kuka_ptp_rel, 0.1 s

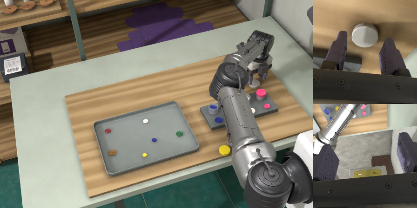R joints 128 7 -101 46 122 -111 41, 581 -75 1285, 0 0 -100, 0 -100 0, 94. L joints 92 -7 -108 48 104 -78 58, 623 -81 869, 0 0 -100, 7 -100 0, 52. Torso joints 242. Base. Camera -402 622 1949, 68 -19 -71, -32 -95 -5

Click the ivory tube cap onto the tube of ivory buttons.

L: PTP_REL {A1 -0.59, A2 -0.10, A3 -0.08, A4 -0.25, A5 -0.37, A6 0.35, A7 -0.06}
